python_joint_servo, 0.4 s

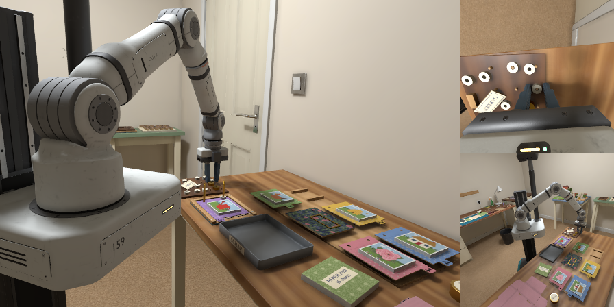R joints -89 55 87 0 38 132, 71 608 20, 0 1 -100, 68 74 1, 26. Torso joints 542. Base. Camera 477 -403 363, -31 93 -22, 94 32 4
arm.servo_j([-1.553, 0.956, 1.521, 0.001, 0.657, 2.297])
arm.gripper.move(0.026)
torso.move(0.542)
base.move(0.000, 0.000, 0.000)

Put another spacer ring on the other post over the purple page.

arm.servo_j([-1.553, 0.960, 1.518, 0.001, 0.656, 2.297])
arm.gripper.move(0.011)
